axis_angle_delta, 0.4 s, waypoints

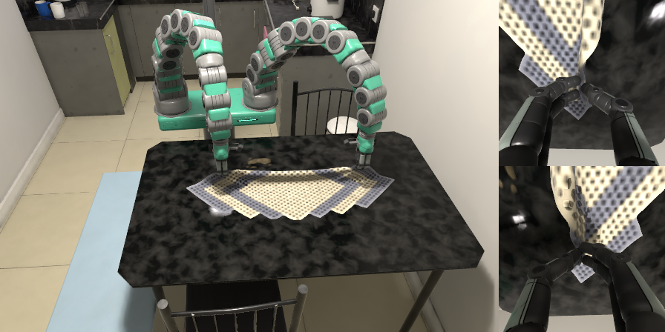R 534 6 846, 0 0 -100, 100 -4 0, 0, tips 0 -10 145, 12 5 146, -12 6 147. L 556 556 846, -1 0 -100, -100 4 1, 0, tips 0 7 146, 12 -9 147, -12 -9 146. Camera 1634 15 1818, -75 7 -65, 10 99 -1

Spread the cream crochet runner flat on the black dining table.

right position: 3.0 -0.1 -4.0; rotation: 0.44 -0.89 0.09 0.3; thumb: 0.0 1.5 -0.7; index: 0.0 -1.1 -0.5; middle: 0.0 -1.3 -0.6
left position: 2.9 -0.1 -4.1; rotation: 0.69 -0.68 0.26 0.1; thumb: 0.0 -1.6 -0.8; index: 0.0 1.3 -0.6; middle: 0.0 1.2 -0.5
